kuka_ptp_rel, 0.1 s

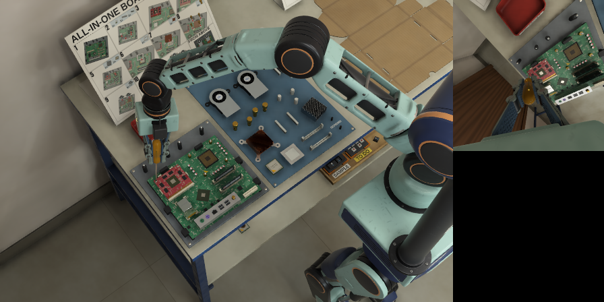R joints -26 54 16 73 -2 50 -121, 512 404 134, -7 19 -98, -40 -90 -15, 18. Torso joints 431. Base. Camera -184 678 1521, 38 -27 -88, -61 -80 -2

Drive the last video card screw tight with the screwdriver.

PTP_REL {A1 0.00, A2 0.14, A3 0.00, A4 -0.26, A5 -0.01, A6 0.14, A7 -0.02}
GRIP(0.0)
